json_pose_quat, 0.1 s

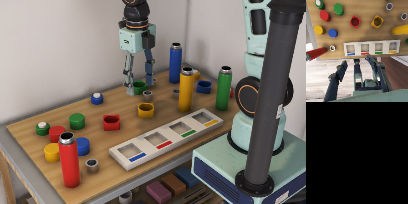R 389 120 270, -4 -2 -100, 20 -98 1, 75. Base. Camera -491 762 864, 67 -53 -52, -61 -79 1
{"arm": {"position": [0.389, 0.120, 0.270], "rotation": [0.008, 0.994, 0.103, -0.020], "gripper": 0.075}, "base": [0.000, 0.000, 0.000]}

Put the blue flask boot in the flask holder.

{"arm": {"position": [0.412, 0.063, 0.267], "rotation": [0.014, 0.989, 0.142, -0.025]}}
